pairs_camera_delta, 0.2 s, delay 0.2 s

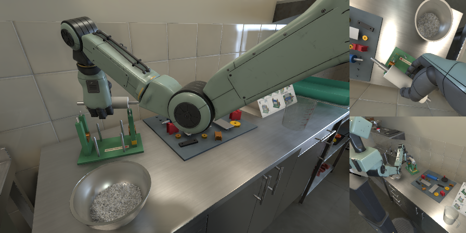R -250 -55 640, -18 15 97, 8 99 -13, 39, tips 20 28 148, 27 86 150, 5 86 150, -16 84 146. Base. Camera 448, -2 -89 -45

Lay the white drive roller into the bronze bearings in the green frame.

position x=-11 y=+33 z=+5 rotation rx=-1.2 ry=-3.4 rz=-5.2 grip=-15 thumb thumb_x=+0 thumb_y=+31 thumb_z=-10 index index_x=+0 index_y=-19 index_z=-5 middle middle_x=+1 middle_y=-9 middle_z=-3 ring ring_x=+0 ring_y=-5 ring_z=-1 | base forward=+0 left=+0 turn_left=+0.0
